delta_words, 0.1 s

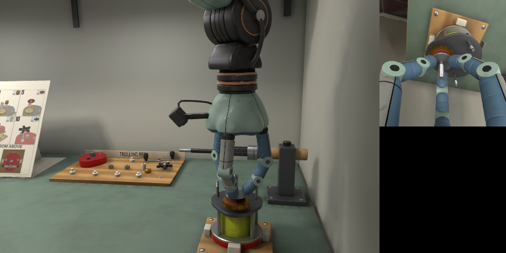R 71 194 473, 1 100 0, 46 -1 89, 18, tips 0 -18 146, 15 8 147, -13 7 147. Base. Camera 309, 0 20 98, 100 3 0

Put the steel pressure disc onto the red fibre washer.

R down 5 close 15t500503499i495497498m506498497
